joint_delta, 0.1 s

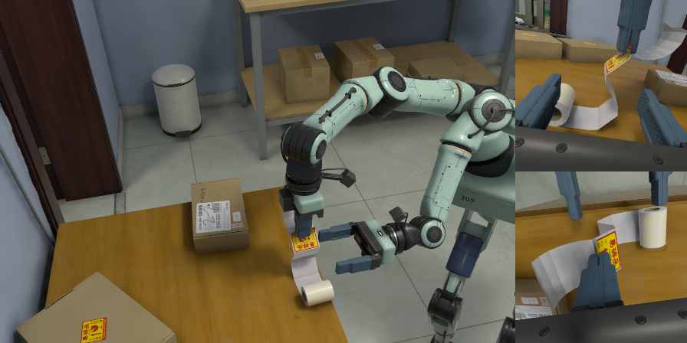R joints 23 46 41 41 -51 93 40, 493 -349 127, -3 -4 -100, 64 76 -5, 0. L joints -73 91 -57 87 -164 60 32, 466 -292 72, 76 -65 6, -65 -76 -1, 90. Torso joints 276. Camera 1183 48 875, -65 -47 -60, -55 83 -6

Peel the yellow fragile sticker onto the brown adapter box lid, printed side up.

R463527492446488520495499 L501501498499499499504500
